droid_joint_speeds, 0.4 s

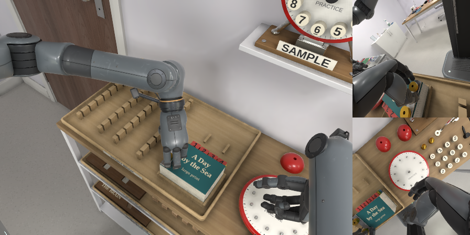R joints 38 74 -36 94 102 -90 95, 534 -314 168, -28 81 -52, 16 -50 -85, 45, tips 17 16 123, 26 78 125, 6 78 124, -13 40 66. L joints 63 29 -63 87 102 -75 -66, 493 -61 102, 0 0 -100, 60 80 0, 33, tips 16 -22 124, 26 -72 125, 6 -71 124, -13 -40 67. Torso joints 638. Base. Camera 193 -340 727, 50 43 -75, 67 -74 2

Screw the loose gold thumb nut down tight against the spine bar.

[0.00, 0.00, 0.00, 0.00, 0.00, 0.00, 0.00, 0.53, 0.000, 0.000, 0.000, 0.000, 0.000, 0.000, 0.000, 0.000, 0.000, 0.000, 0.000, 0.000, -0.20, 0.35, -0.08, 0.62, -0.62, 0.68, 1.36, 0.66, 0.000, 0.000, 0.000, 0.000, 0.000, 0.000, 0.000, 0.000, 0.000, 0.000, 0.000, 0.000, 0.000, 0.000, 0.000, 0.000]
